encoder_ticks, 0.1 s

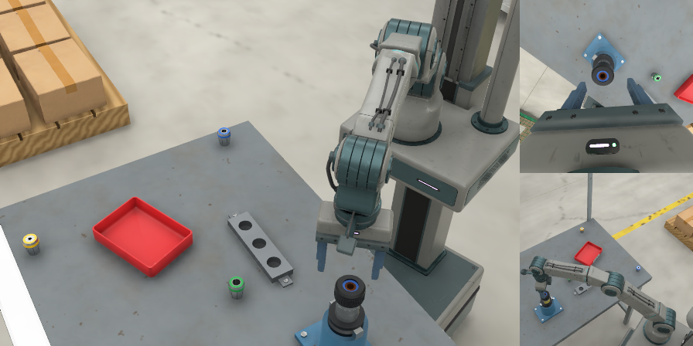R joints -20 47 2 46 -2 87 172, 671 234 242, 0 0 -100, 50 -87 0, 76. Torso joints 512. Base. Camera 1307 595 1096, -56 -48 -67, -65 76 0
1817,2580,2070,2571,2031,3042,4002,76,512,0,0,2048

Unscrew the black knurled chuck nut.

1810,2586,2067,2611,2032,2996,4009,76,512,0,0,2048
